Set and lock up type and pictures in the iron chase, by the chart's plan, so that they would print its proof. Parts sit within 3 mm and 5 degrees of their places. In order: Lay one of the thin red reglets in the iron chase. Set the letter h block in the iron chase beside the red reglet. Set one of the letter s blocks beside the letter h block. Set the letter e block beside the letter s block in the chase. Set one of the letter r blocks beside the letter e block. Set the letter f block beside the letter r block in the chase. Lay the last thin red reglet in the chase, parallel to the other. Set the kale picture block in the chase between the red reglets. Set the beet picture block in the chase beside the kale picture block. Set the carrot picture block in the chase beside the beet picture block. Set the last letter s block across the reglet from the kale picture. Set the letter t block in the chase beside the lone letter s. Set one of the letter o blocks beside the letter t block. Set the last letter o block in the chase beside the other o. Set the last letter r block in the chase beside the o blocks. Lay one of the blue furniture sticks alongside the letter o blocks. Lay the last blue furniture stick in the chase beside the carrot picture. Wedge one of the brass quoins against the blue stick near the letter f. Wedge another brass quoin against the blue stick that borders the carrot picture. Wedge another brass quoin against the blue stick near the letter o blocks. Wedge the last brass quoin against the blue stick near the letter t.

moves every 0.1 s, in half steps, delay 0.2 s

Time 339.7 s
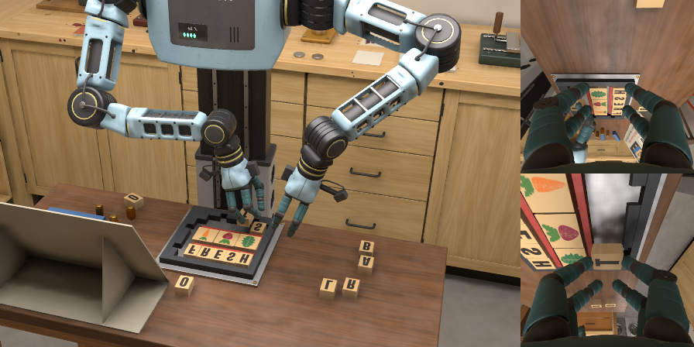C531 R495729589533594491527500596036t519474631i519526631m481518630r481483630e403677615 L514715561468594509472500404047t519531631i519468631m481469631r481531631e589628592

Rm500502500r500498500
Ri500494499m500502500r500498500
Ri500493498m500501500r500499500
Rt500507499i500489497m500496499r500504499
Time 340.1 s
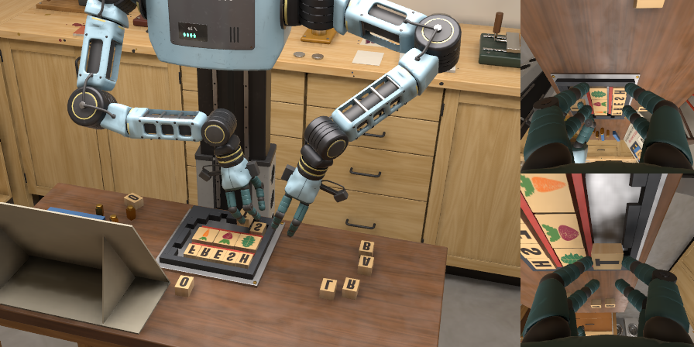C531 R495729589533594491527500596036t519474631i519527631m481520630r481480630e403676615 L514715561468594509472500404047t519531631i519468631m481469631r481531631e589628592

Rt500508498i500486496m500493498r500507498
Rt500509498i500486496m500493498r500507498
Rt500508498i500487497m500496499r500504499
Rt500507498i500489497m500501500r500499500
Rt500505499i500491498m500504501r500496501
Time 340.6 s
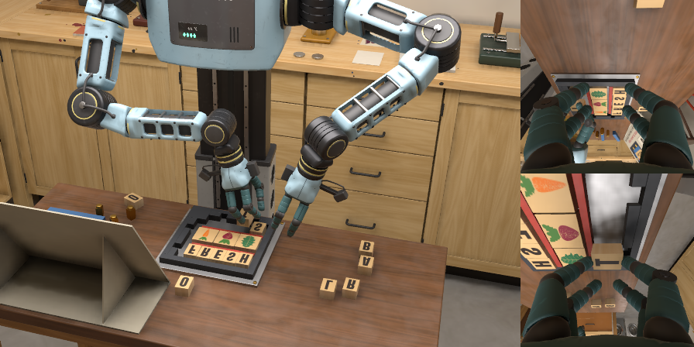C531 R495729589533594491527500596035t519475631i519526631m481514628r481486628e403676615 L514715561468594509472500404047t519531631i519468631m481469631r481531631e589628592

R496504504t500504500i500494499m500506502r500494502
R494512505497500500500m500505502
R493520507t500505499i500492499m500502501r500498501
R494528505m500501500
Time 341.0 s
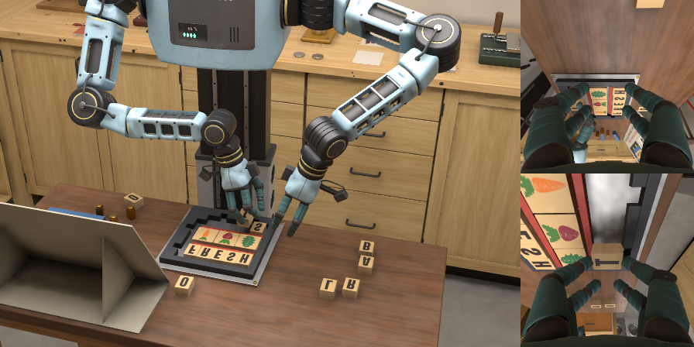C531 R495731589533594490527500596036t519474632i519526631m481519630r481481630e403677616 L514715561468594509472500404047t519531631i519468631m481469631r481531631e589628592

R497528503t500504499i500494499m500501500r500499500
R501522501t500503499m500502500r500498500
R506512500i500495498m500502500r500497500
R508506500i500494498m500501500r500499500
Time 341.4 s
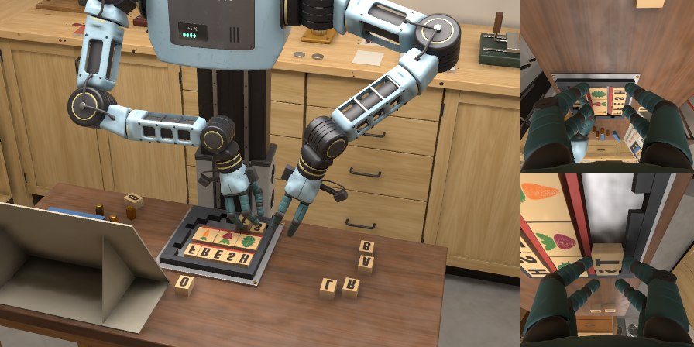C531 R494735589533594490527501596036t519474631i519527632m481520630r481480630e403677617 L514715561468594509472500404047t519531631i519468631m481469631r481531631e589628592

R508502500t500506499i500490498m500497499r500503499
Rt500509498i500485497m500492498r500509498
Rt500511497i500483495m500490497r500511497
Ri500484496m500493498r500507498
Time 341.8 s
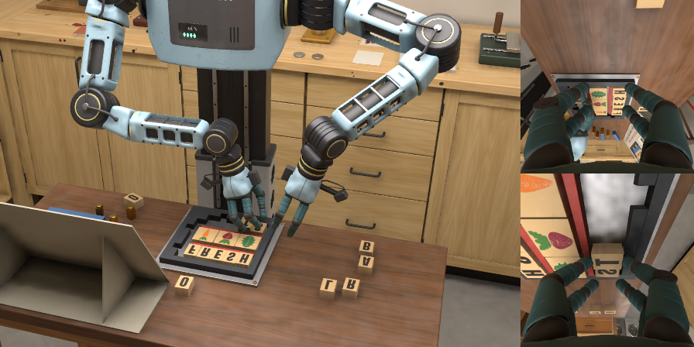C531 R496735589533594490527501596035t519475631i519526631m481518629r481482630e404678617 L514715561468594509472500404047t519531631i519468631m481469631r481531631e589628592

Rt500508498i500488497m500499500r500500499
Rt500506499i500490498m500505502r500495502
Rt500504499i500494498m500504501r500495501 L501498501
Rt500501500i500498500m500500499r500500501 L513496499
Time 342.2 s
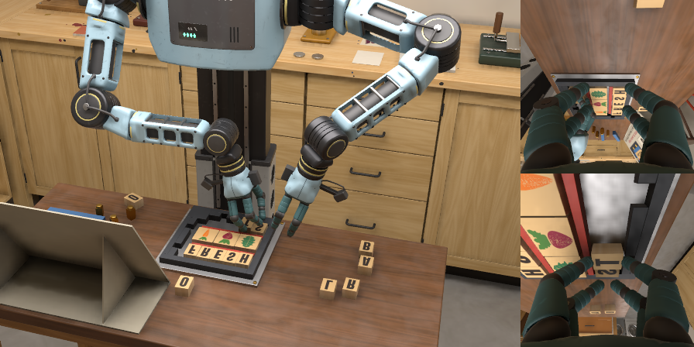C531 R496735589533594490527501596035t519475631i519526632m481515629r481485629e405678617 L514715561468594509472500404047t519531631i519468631m481469631r481531631e589628592

Rt500499500i500501500m500498499r500502499 L530492497
Rt500497500i500503500m500500499r500501499 L553492492
R499496501t500495500i500504500m500503500r500497500 L568496488
R499486501t500493500i500506500m500513502r500487502 L567500490
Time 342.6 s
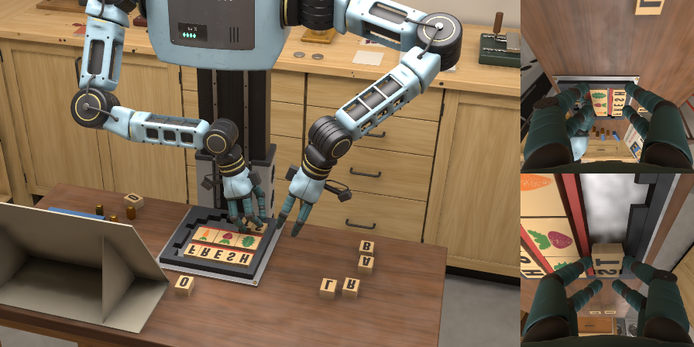C531 R496735589533594490527501596039t519473631i519528632m481514628r481486628e405678617 L519715560468594509472500404047t519531631i519468631m481469631r481531631e591627594

R497476500t500497500i500503499m500514502r500485502 L555504492
R492466491i500501499m500512502 L534504496
R482462478m500508502r500492501
R468466456500498500500m500504501
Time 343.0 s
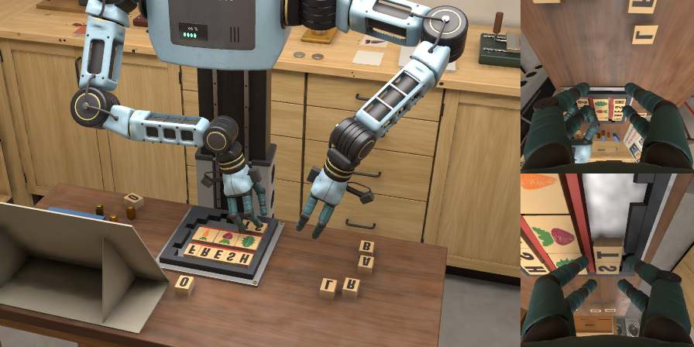C531 R496732589533594490527501596048t519468631i519532631m481527630r481473630e404677616 L529715558468594509472500404047t519531631i519468631m481469631r481531631e594625600

R456472435
R442480414500496500500m500501500
R432482397500496500500m500501500e466464463
R425486390500496500500e469462463
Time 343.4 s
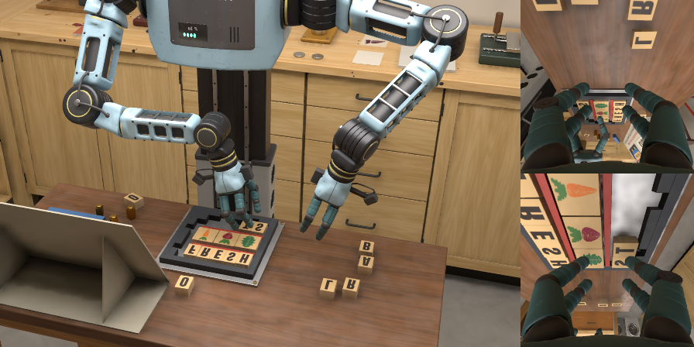C531 R488727577533594491526501597047t519468631i519532631m481531631r481469631e400674612 L529715558468594509472500404047t519531631i519468631m481469631r481531631e594625600

R422492387500496500500
R422502387
R423508388500496500500
R429514397
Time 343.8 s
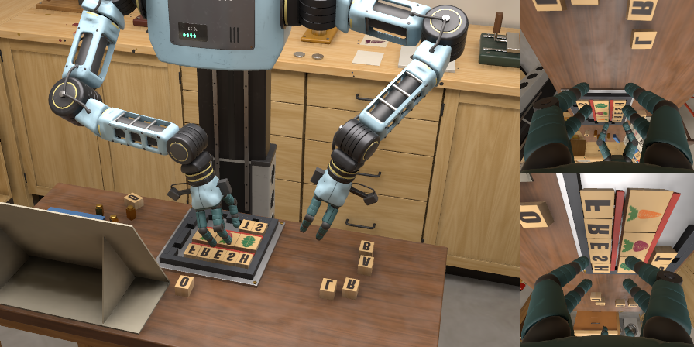C531 R476727557533594492523500597047t519468631i519532631m481531631r481469631e395668607 L529715558468594509472500404047t519531631i519468631m481469631r481531631e594625600

R438514410
R451514433
R465510453497500500500
R480506475
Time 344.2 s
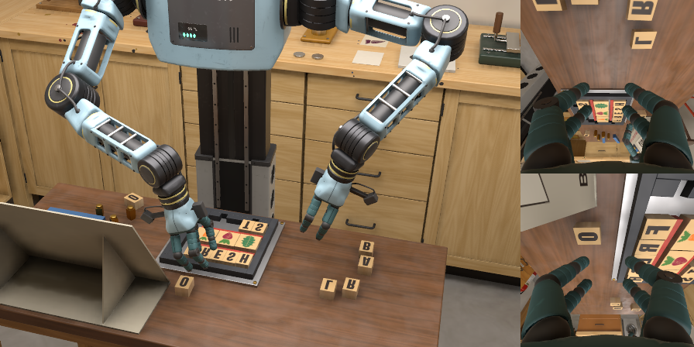C531 R466729542533594493522500598047t519468631i519532631m481531631r481469631e396664602 L529715558468594509472500404047t519531631i519468631m481469631r481531631e594625600

R490502490
R496500498
R499498501500500500500
hold
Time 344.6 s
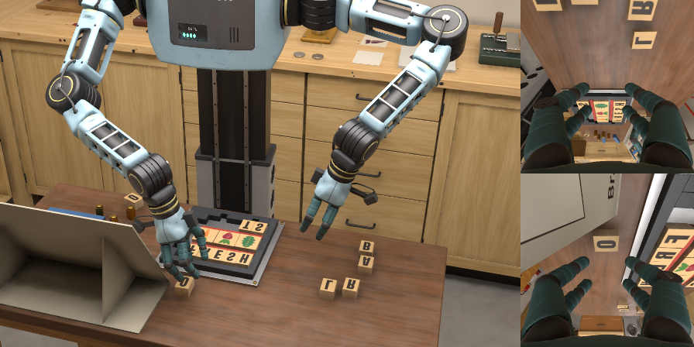C531 R464730539534594492522500598047t519468631i519532631m481531631r481469631e397663601 L529715558468594509472500404047t519531631i519468631m481469631r481531631e594625600

hold
hold
hold
L497498503
R497500503 L496496504
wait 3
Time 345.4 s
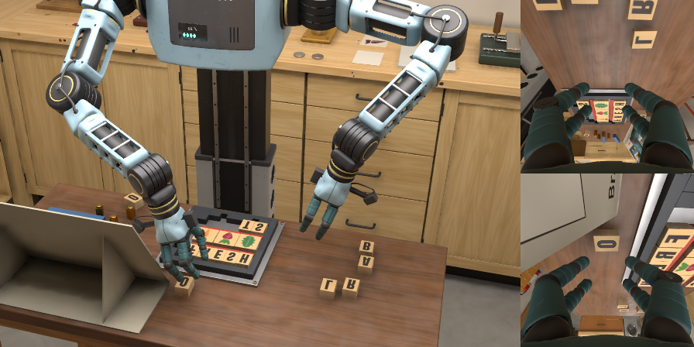C531 R464730539534594492522500598047t519468631i519532631m481531631r481469631e397663601 L529715558468594509472500404047t519531631i519468631m481469631r481531631e594625600

R497516503
R497532503
R497542503
R497542503
R497534503
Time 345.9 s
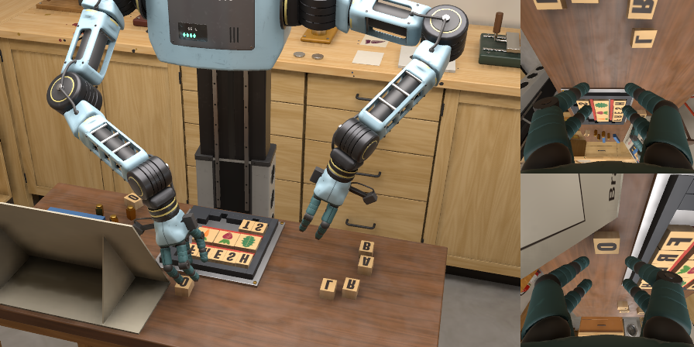C531 R464734539534594493522500598047t519468631i519532631m481531631r481469631e399664602 L529715558468594509472500404047t519531631i519468631m481469631r481531631e594625600

R497526503
R497516503
hold
hold
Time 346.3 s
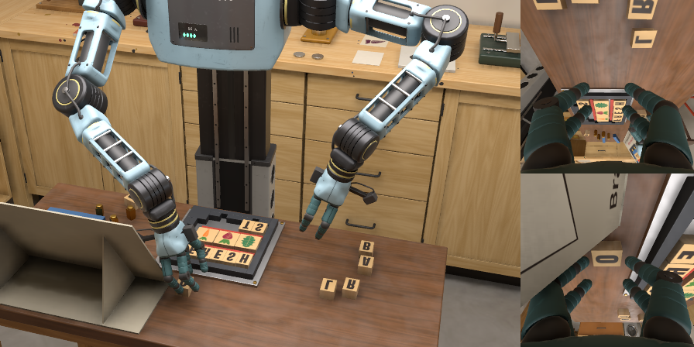C531 R464739539534594492522500598047t519468631i519532631m481531631r481469631e401665602 L529715558468594509472500404047t519531631i519468631m481469631r481531631e594625600

hold
hold
Rt500505500i500495500m500495500r500505500
hold
Rt500505500m500495500
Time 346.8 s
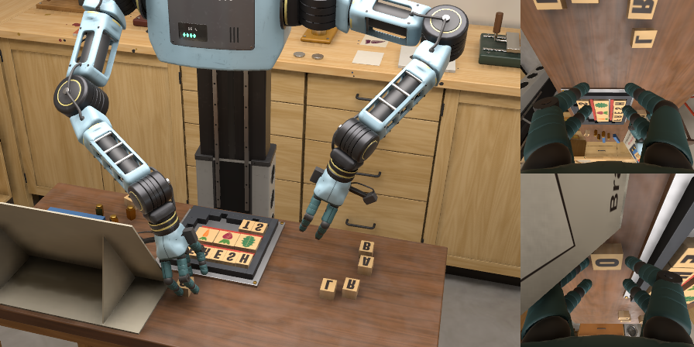C531 R464740539534594492522500598043t519471631i519530631m481529631r481471631e401666602 L529715558468594509472500404047t519531631i519468631m481469631r481531631e594625600

Rt500505500i500496500m500495500r500505500
Rt500501500i500499500m500499500r500501500
Rt500504499i500493499m500494499r500506499
Rt500507498i500487497m500489497r500511497
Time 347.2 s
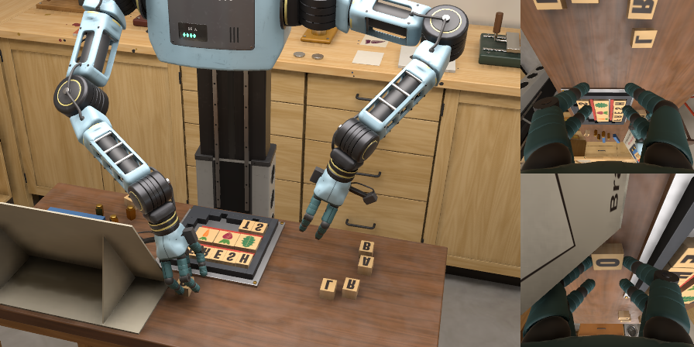C531 R464740539534594492522500598038t519474631i519528631m481525631r481475631e401666602 L529715558468594509472500404047t519531631i519468631m481469631r481531631e594625600

Rt500509497i500484496m500487496r500513496
hold
Rt500511497i500483496m500493498r500507498
Rt500510498i500485496m500497500r500503500
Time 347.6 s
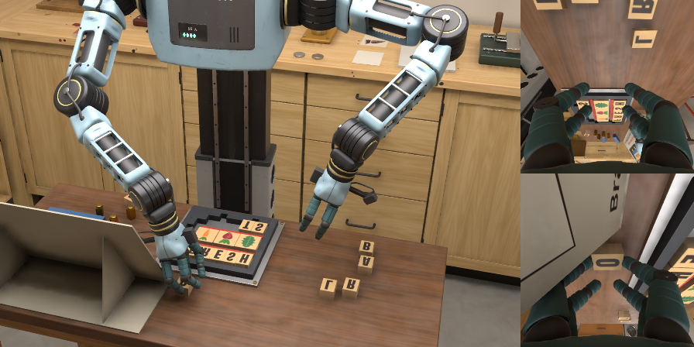C531 R464740539534594492522500598035t519475630i519526631m481513627r481487627e401666602 L529715558468594509472500404047t519531631i519468631m481469631r481531631e594625600

Rt500509499i500486497m500500501r500500501
R499484501t500507498i500488497m500503501r500497501
R499458501t500506499i500491498m500505502r500494502
R501434507500494500500t500505499i500493499m500507502r500493502
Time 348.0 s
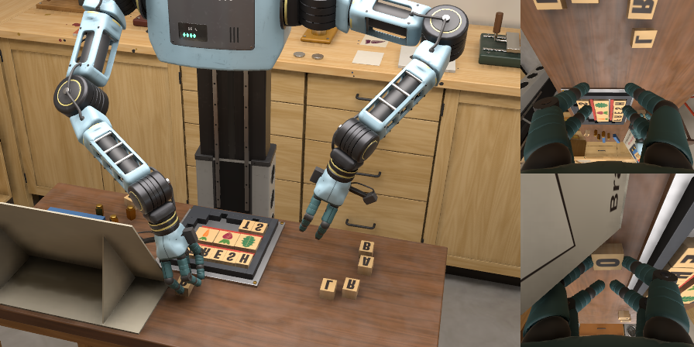C531 R464739539534594492522500598035t519475631i519526631m481512628r481488628e400665602 L529715558468594509472500404047t519531631i519468631m481469631r481531631e594625600

R504426516500482500500t500504500i500494499m500507502r500493502
R509436527500464500500t500503499i500494499
R514458542500444500500i500494499
R519476556501422501500t500504499m500501500r500499500
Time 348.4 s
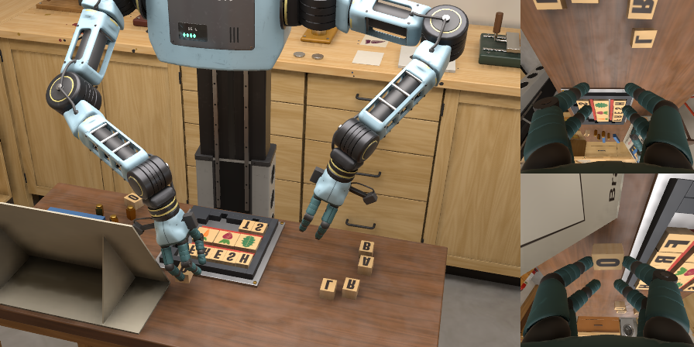C531 R465728542534594496510501600036t519475631i519527631m481519630r481480630e396663601 L529715558468594509472500404047t519531631i519468631m481469631r481531631e594625600

R523484569503402500500t500506499i500490498m500497499r500503499
R525488577503390500500t500509498i500485496m500492498r500508498
R525488580501384499500t500510498i500484496r500508498
R524492582501382499500t500509498i500486496r500505498
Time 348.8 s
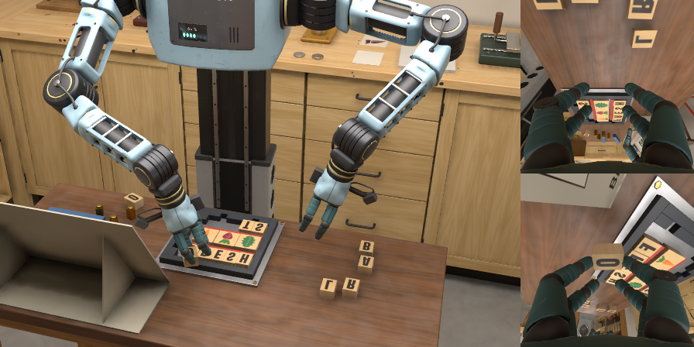C531 R468725552531594512464500593035t519475631i519527631m481517629r481483629e397660599 L529715558468594509472500404047t519531631i519468631m481469631r481531631e594625600

R524492582501380499500t500507499i500489497m500501500r500499500
R521496579503380500500t500505499i500491498m500504501r500495501
R520498577503380500500t500504499i500493498m500506501r500494502
R520502574501382501500t500503500i500494499m500506502r500494502
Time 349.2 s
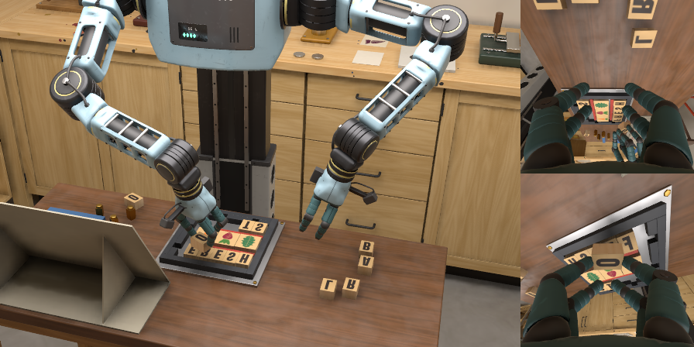C531 R472724567515594530409501542035t519475631i519527631m481515629r481484629e403658596 L529715558468594509472500404047t519531631i519468631m481469631r481531631e594625600

R519504573501382501500i500495499m500505501r500495501
R519506570500382500500t500504499i500493498m500502500r500498500
R517508569501382499500
R519512564501382499500t500505499m500499500r500501500e554496496
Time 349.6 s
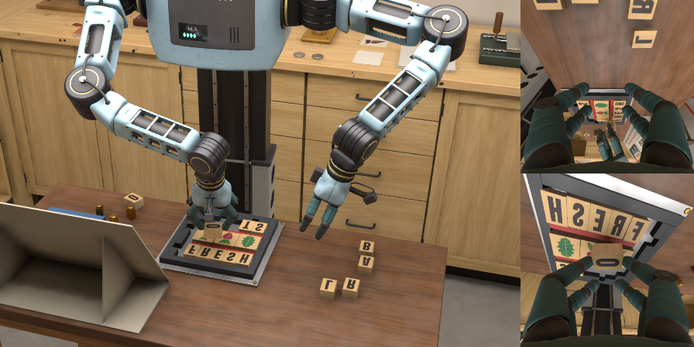C531 R475725579491594532403500474036t519475631i519527631m481520630r481480630e411656593 L529715558468594509472500404047t519531631i519468631m481469631r481531631e594625600

R519514564501384501500t500507498i500489497m500496499r500504499e557498499
R522514559501390501500t500509498i500486497m500493498r500507498
R519512553501400501500
R517512542500418500500t500508498i500488497m500497499r500503499
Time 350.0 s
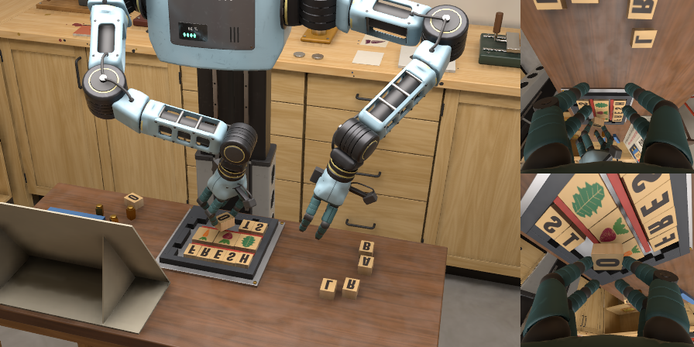C531 R478727587474594522434500425035t519475631i519526631m481517629r481483629e420655592 L529715558468594509472500404047t519531631i519468631m481469631r481531631e594625600

R510508532500440500500t500506499i500490498m500501501r500499501
R506506521501462499500t500505499i500492498m500504501r500496501
R502502511501480499500t500504500i500493499m500505502r500495502
Rt500503499i500495499m500505501r500495501
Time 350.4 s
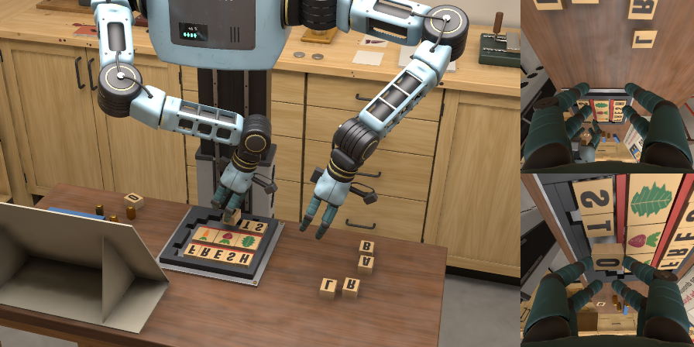C531 R480729593467594510470500405035t519475631i519527631m481515629r481484629e425654592 L529715558468594509472500404047t519531631i519468631m481469631r481531631e594625600

Rm500504501r500496501
Rt500503499i500495499m500503501r500497501
Rt500505499i500492498m500499500r500501500
Rt500508498i500487497m500494498r500507498
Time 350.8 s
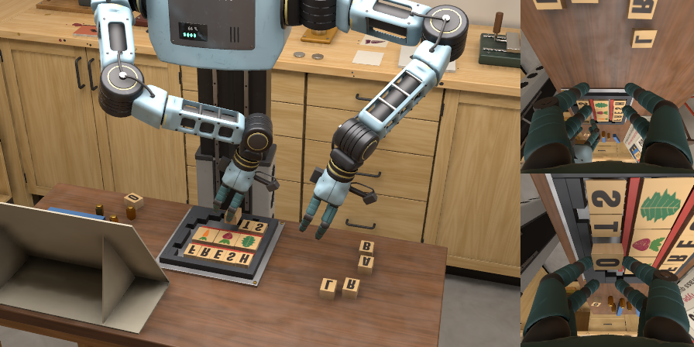C531 R480729593467594510473501404036t519474631i519527631m481520630r481479630e425654592 L529715558468594509472500404047t519531631i519468631m481469631r481531631e594625600

R498508504497500497500t500509497i500485496m500492497r500509497
R500518506496502496500t500509498r500507498
R500528506t500508499i500487497m500498500r500502500
R498530504497500497500t500507499i500489498m500501501r500498501
R500526503t500506499i500491498m500504501r500496501
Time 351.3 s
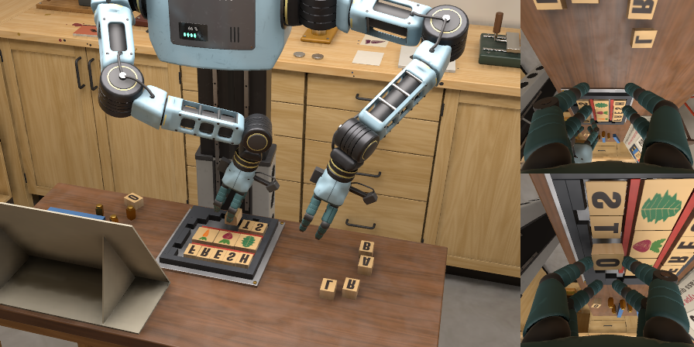C531 R480732594469595509472500404035t519475631i519526631m481513628r481487628e425655593 L529715558468594509472500404047t519531631i519468631m481469631r481531631e594625600

R503518503t500504499i500492498m500505501r500495501
R504510502i500493499m500505502r500494502
R506504500t500503499i500494499m500505501
Rm500502501
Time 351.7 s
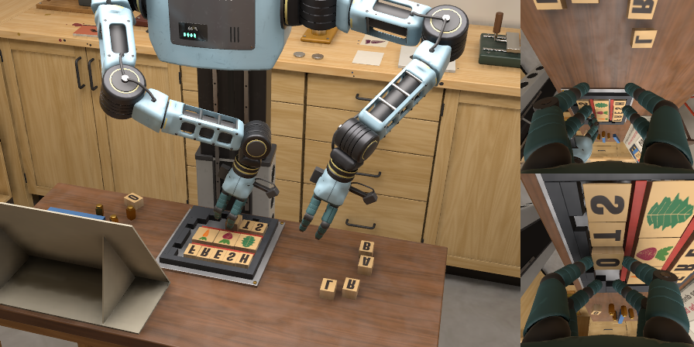C531 R481736594469595508473499404036t519475631i519527631m481518629r481483629e426657594 L529715558468594509472500404047t519531631i519468631m481469631r481531631e594625600

Rt500504499i500493498r500499500
Rt500506499i500490498m500497499r500503499
Rt500507498i500488497m500495498r500505498
hold
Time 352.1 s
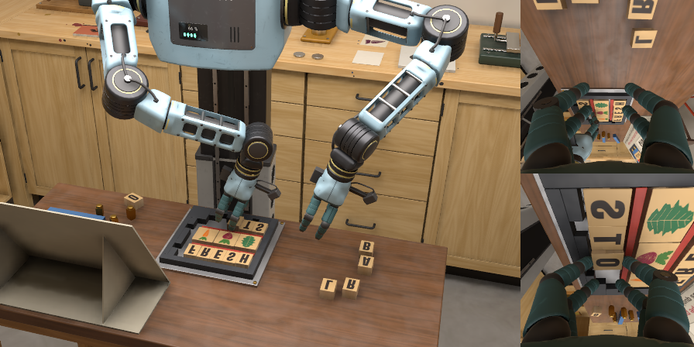C531 R482736593469595508473499404036t519475631i519527631m481519630r481480630e427657594 L529715558468594509472500404047t519531631i519468631m481469631r481531631e594625600

Rm500497499
Rt500503500i500494499m500500501r500500501
Rt500500501i500499500m500502501r500498501
Rt500498500i500502500m500504501r500496501
Rt500496500i500504500m500506501r500494501
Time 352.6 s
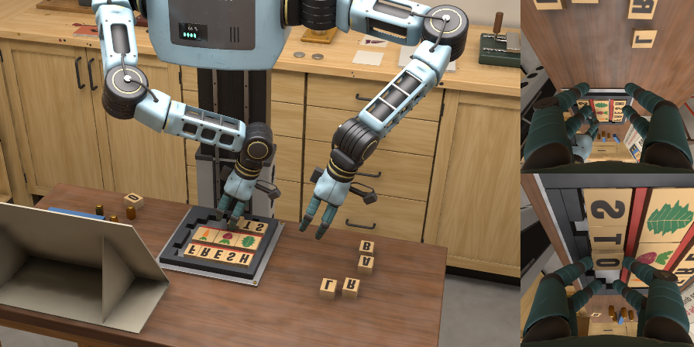C531 R482736593469595508473499404036t519474631i519527631m481516629r481484629e427657594 L529715558468594509472500404047t519531631i519468631m481469631r481531631e594625600

Rt500493500i500507500m500511501r500488501
Rt500495500i500505500m500511501r500489501
Rt500498500i500501500m500509501r500491501
Rm500506501
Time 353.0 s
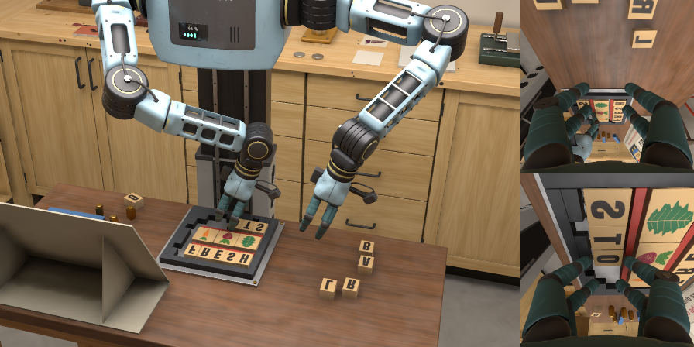C531 R482736593469595508473499404046t519469632i519532631m481523630r481476630e427657594 L529715558468594509472500404047t519531631i519468631m481469631r481531631e594625600

hold
Rr500498500
R499492501
R499480501
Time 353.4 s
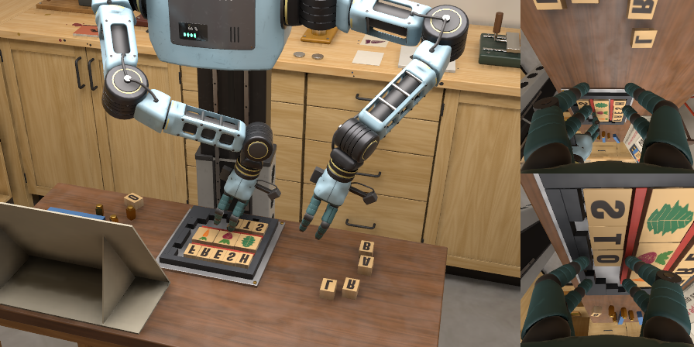C531 R482736593469595508473499404048t519468631i519532631m481531631r481469631e427657594 L529715558468594509472500404047t519531631i519468631m481469631r481531631e594625600

R491468505500506500500
R480462513500518500500
R461462525500534500500
R439468537500554500500e419510501
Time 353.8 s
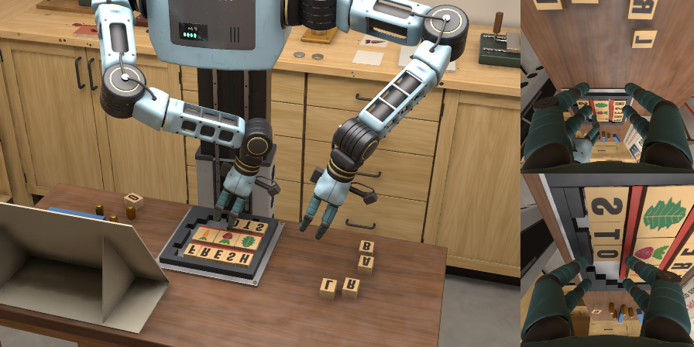C531 R480731594470595510468499405047t519468631i519532631m481531631r481469631e424655593 L529715558468594509472500404047t519531631i519468631m481469631r481531631e594625600

R418474549501574501500e391518514
R396478561501592501500
R384482567503604503500
R379486569504612502500
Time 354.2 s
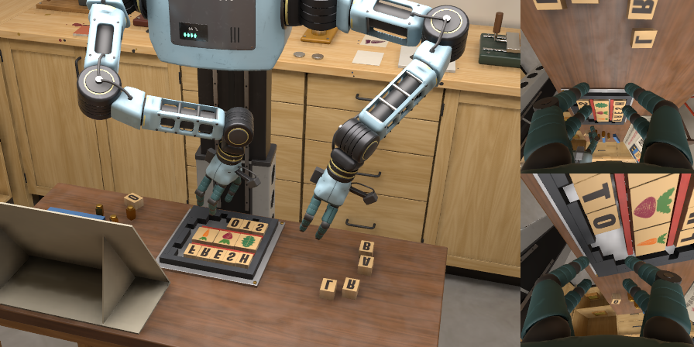C531 R469727601476595519437500423047t519468631i519532631m481531631r481468631e407657594 L529715558468594509472500404047t519531631i519468631m481469631r481531631e594625600

R379492569504614502500
R379500569504614502500
R380506568504614502500
R379514566504614502500
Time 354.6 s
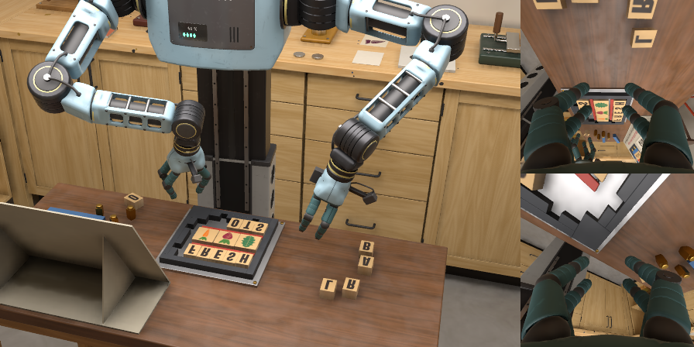C531 R449725612493595531403501477047t519468631i519532631m481531631r481468631e379657607 L529715558468594509472500404047t519531631i519468631m481469631r481531631e594625600

R387518561501606501500
R398520554501594501500
R416518542501578501500
R435514530503558500500
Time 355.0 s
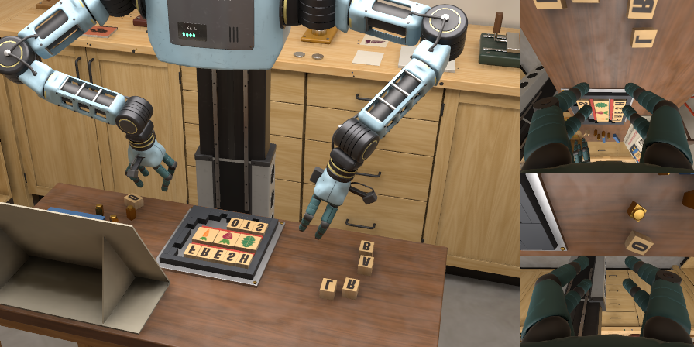C531 R428728623515594530410501544047t519468631i519532631m481531631r481468631e357649632 L529715558468594509472500404047t519531631i519468631m481469631r481531631e594625600

R460510518500538500500 L500500500
R478506509
R491502505500508500500
hold
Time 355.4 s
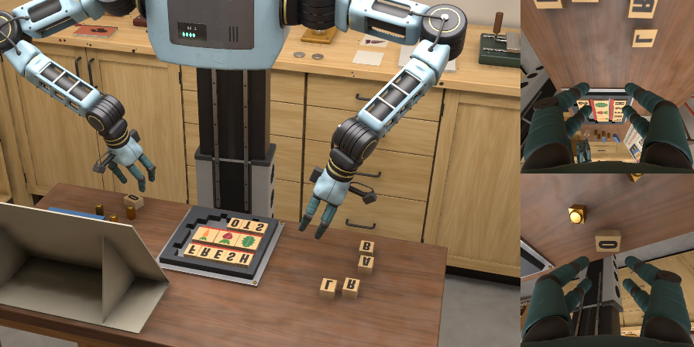C531 R422730626522594526422501562047t519468631i519532631m481531631r481468631e351641643 L529715558468594509472500404047t519531631i519468631m481469631r481531631e594625600

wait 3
R501500501
hold
R503500503
hold
hold
